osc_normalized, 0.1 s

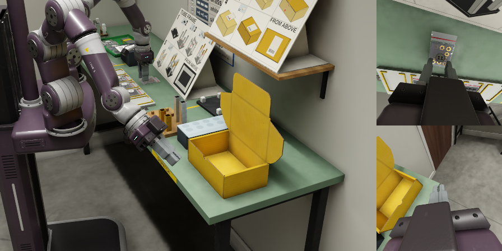R 354 -507 965, 62 -51 -60, -64 -77 0, 4. L 366 395 826, -1 -1 -100, 24 -97 1, 32. Base. Camera 184 -1577 1658, 17 86 -48, 98 -19 0

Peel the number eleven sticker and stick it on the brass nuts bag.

[0.000, 0.000, 0.000, 0.000, 0.000, 0.000, 0.85, 0.002, 0.000, 0.004, 0.000, 0.000, 0.000, 0.32, 0.000, 0.000, 0.000]
